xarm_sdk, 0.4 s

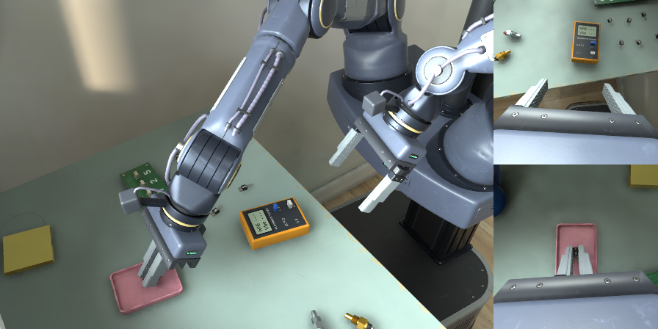R 704 106 826, 52 0 -85, 0 -100 0, 9. L 356 142 893, 52 -8 -85, -15 -99 0, 96. Camera 774 566 1511, -33 -62 -71, -88 47 -1
right.set_servo_cartesian([703.7, 106.3, 826.3, -179.9, -31.3, 0.0])
right.set_gripper_position(68)
left.set_servo_cartesian([355.7, 142.3, 892.8, 179.7, -32.1, -8.7])
left.set_gripper_position(745)

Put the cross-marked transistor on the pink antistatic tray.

right.set_servo_cartesian([703.4, 105.5, 823.3, -179.9, -31.2, 0.0])
right.set_gripper_position(169)
left.set_servo_cartesian([355.6, 142.2, 892.9, 179.8, -32.1, -8.7])
